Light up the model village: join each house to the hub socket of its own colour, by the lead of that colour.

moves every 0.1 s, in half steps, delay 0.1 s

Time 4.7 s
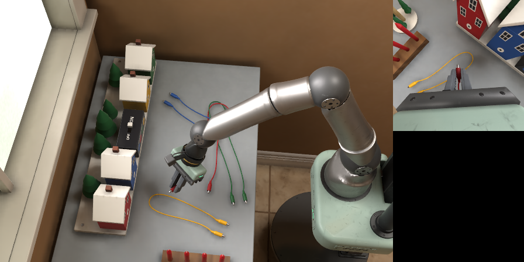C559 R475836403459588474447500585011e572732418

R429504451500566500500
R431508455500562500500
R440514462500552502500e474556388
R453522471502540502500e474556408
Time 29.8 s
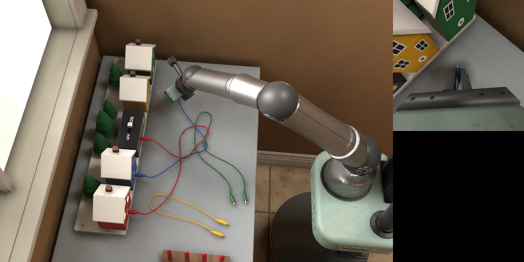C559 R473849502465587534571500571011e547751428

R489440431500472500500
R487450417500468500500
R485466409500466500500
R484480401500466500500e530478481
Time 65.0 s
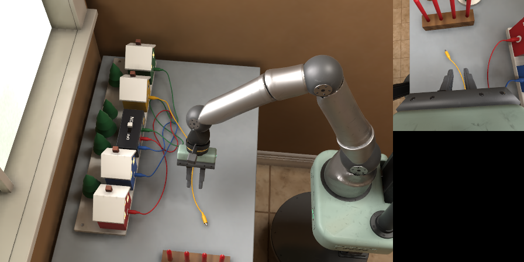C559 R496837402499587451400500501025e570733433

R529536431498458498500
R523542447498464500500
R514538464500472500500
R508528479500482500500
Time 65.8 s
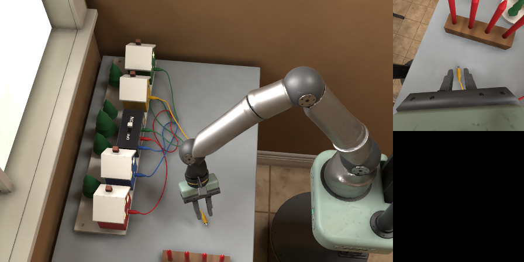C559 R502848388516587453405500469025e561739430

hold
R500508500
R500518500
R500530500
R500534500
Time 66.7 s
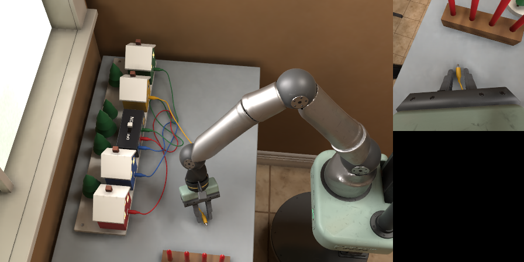C559 R502856388516587453405500469025e557742431

hold
hold
hold
R500498500
R500492500500502500500
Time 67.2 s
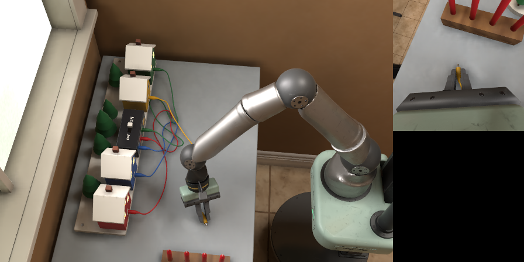C559 R502856388515587453405499469011e557742431

R498484502500504500500
R493468513500512500500
R487454528500524498500
R481442546500538498500
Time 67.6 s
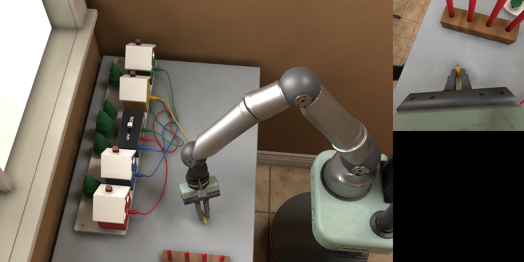C559 R501852389512587452404499474011e560740431

R472438561500550500500
R467444574500558500500e553470503
R461458585500564500500
R457476589500566500500
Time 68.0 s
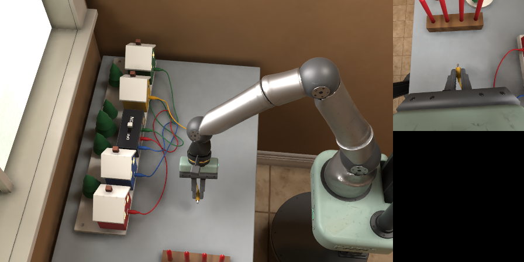C559 R496839403495587451401500511011e571733433

R456488597502566500500
R454498599502566500500
R452502599500566500500
R452504603500566500500
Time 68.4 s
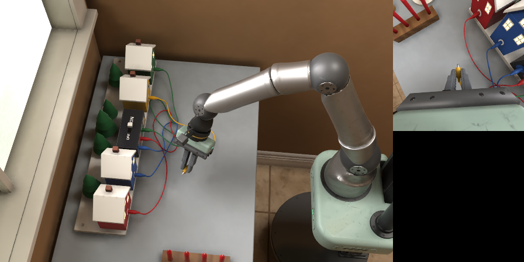C559 R486836424472587460419500558011e575731435

R452502603502566500500
R454502601502566500500
R454504599500564500500
R454506595500562500500
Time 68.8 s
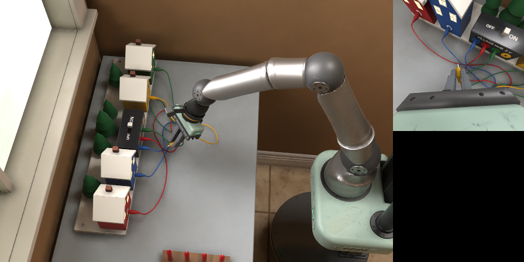C559 R476836447456588479458501591011e572733436

R457510587502558500500
R463516568502546500500
R471524549502534500500
R479532528502518500500
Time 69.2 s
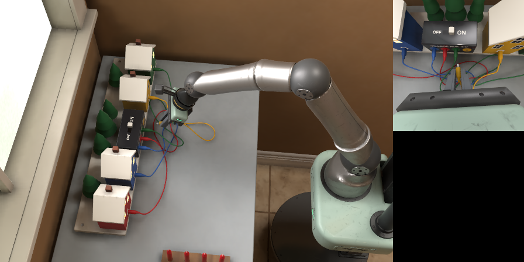C559 R467838466452588499500501600011e564738434

R485532512500506502500
R492526505500502502500
R496516500
R498508498
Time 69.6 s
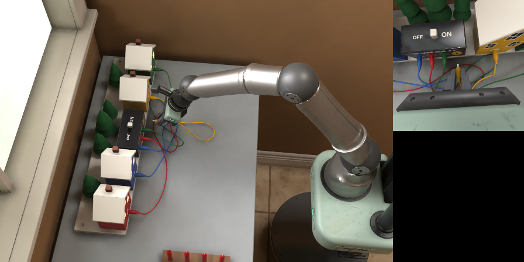C559 R463845471451587504509500600011e558742435

hold
hold
R494500501500500504500
R484500502501500506500e494504501
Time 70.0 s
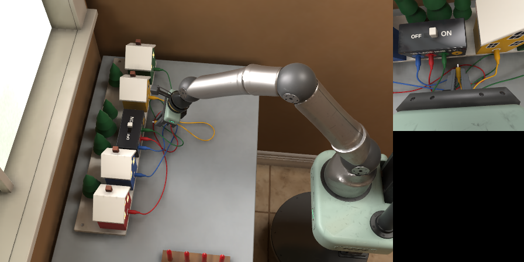C559 R463846471451587504509500600011e558742436

R478500502500500504500
R474500499
R478500502
R482500502
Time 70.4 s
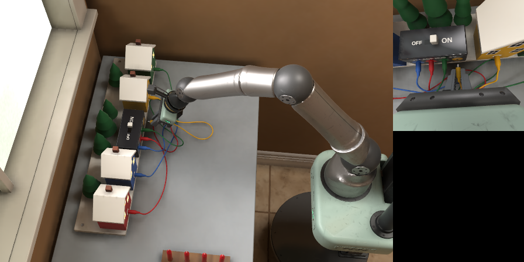C559 R458846471449586505509500600011e555744435

R486498501
R486500499
R486500501
R484500502500500502500
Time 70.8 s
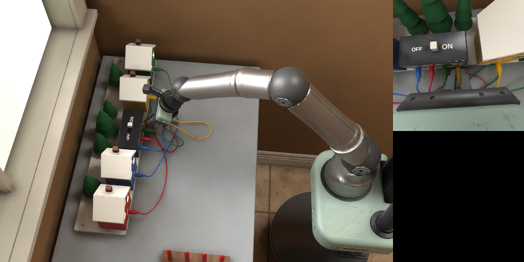C559 R455846471449586504509500600011e553746435

R482500502
R480500502
hold
hold
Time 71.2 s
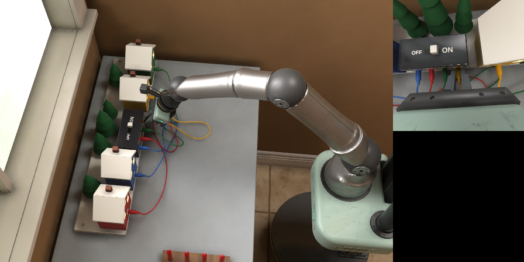C559 R453846471450586504509500600011e552747435

R496500500
R502500500
R504500500
hold
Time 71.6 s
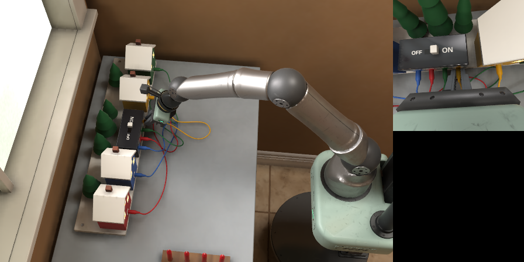C559 R454846471449586505509500600011e552747435

hold
R504500500500500498514
hold
hold
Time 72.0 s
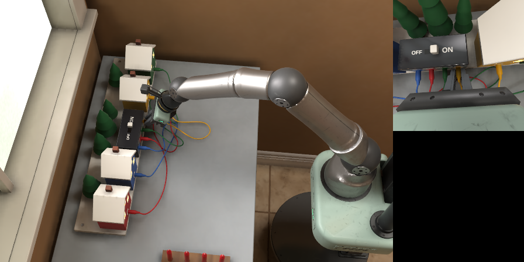C559 R454846471449586505509500600025e552747435

hold
R502496500
R506490499
R518478498
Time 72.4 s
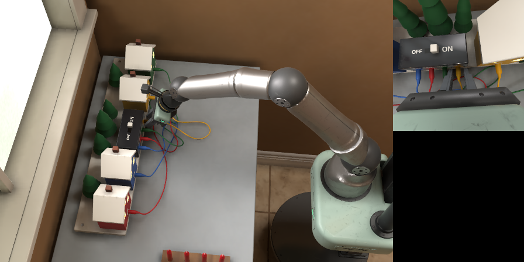C559 R455845471449586505509500600025e553746435

R534462496
R552446497
R568432495
R574430494500500500540
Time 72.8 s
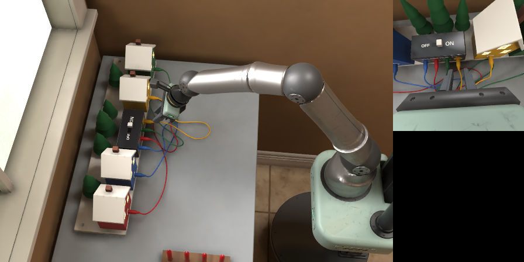C559 R463835471449586505509500600025e561740433

R572434495500500500540
R558450496500500500540
R540466498500500498540
R522482500500500498528
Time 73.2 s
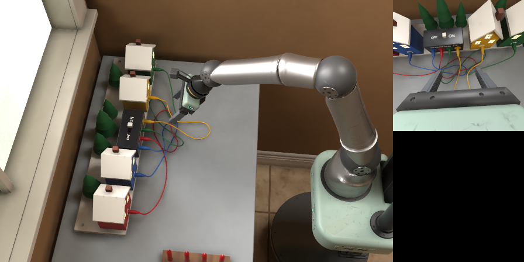C559 R478822469448585505509500600105e580729430

hold
hold
hold
R500500500
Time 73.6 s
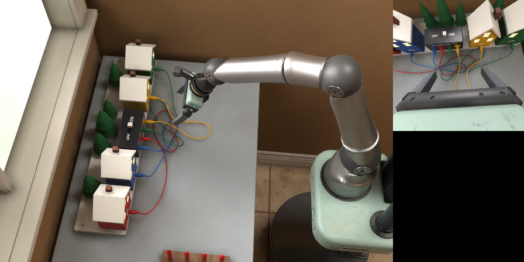C559 R479821469448586505509500600110e581728430

hold
hold
hold
hold
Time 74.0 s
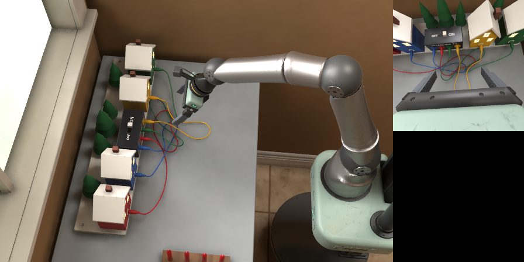C559 R479821469449586505509500600110e581728430

hold
hold
hold
hold
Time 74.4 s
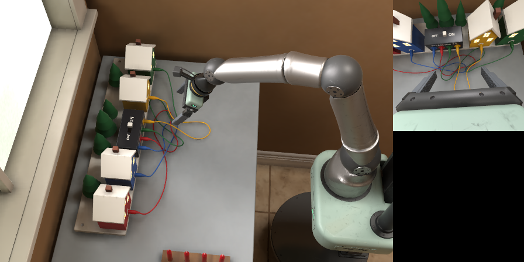C559 R479821469449586505509500600110e581728430

done
